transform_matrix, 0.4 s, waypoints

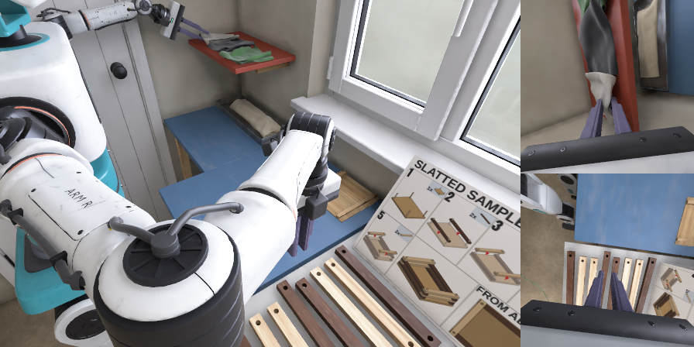R 399 -371 963, 0 -1 -100, 100 1 0, 17. L 633 598 1119, 86 0 -50, -50 -1 -86, 20. Base. Camera 147 -648 1452, 40 66 -63, 85 -52 -1
right matrix: -0.007 1.000 -0.004 0.399 1.000 0.007 -0.006 -0.371 -0.006 -0.004 -1.000 0.963; gripper: 0.017
left matrix: 0.004 -0.504 0.864 0.633 -1.000 -0.006 0.001 0.598 0.005 -0.864 -0.504 1.119; gripper: 0.020
base: 0.000 0.000 0.000

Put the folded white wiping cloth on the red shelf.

left matrix: 0.004 -0.503 0.864 0.597 -1.000 -0.006 0.001 0.598 0.005 -0.864 -0.503 1.121
